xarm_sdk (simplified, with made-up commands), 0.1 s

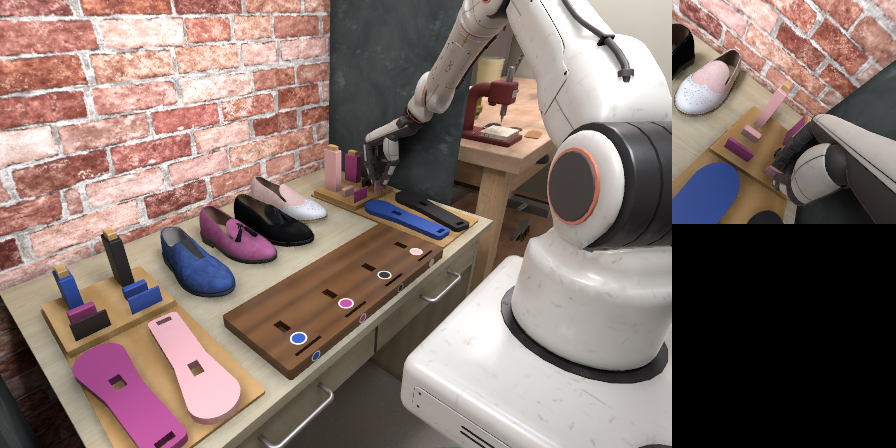R 669 -426 54, 0 0 -100, 100 0 0, 0, tips 21 55 176, 34 75 178, 9 75 177, -14 57 87, -30 57 79. Base. Camera 28 453 495, 60 -64 -48, -73 -68 0
arm.set_servo_cartesian([668.5, -426.2, 54.2, -179.9, -0.1, 90.3])
arm.set_gripper_position(0)
arm.move_thumb(21.3, 54.6, 176.0)
arm.move_index(34.2, 75.0, 178.4)
arm.move_middle(8.7, 75.4, 177.4)
arm.move_ring(-14.1, 57.2, 87.4)
arm.move_little(-30.0, 57.1, 78.9)
base.move(0.0, 0.0, 0.0)

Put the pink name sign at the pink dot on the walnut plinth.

arm.set_servo_cartesian([667.6, -425.8, 70.9, -179.4, -0.4, 88.8])
arm.move_thumb(23.2, 72.4, 169.6)
arm.move_index(31.4, 63.5, 174.4)
arm.move_middle(7.7, 67.0, 173.8)
arm.move_ring(-14.1, 58.2, 83.4)
arm.move_little(-30.0, 58.1, 75.9)
base.move(-0.1, -0.1, 0.0)
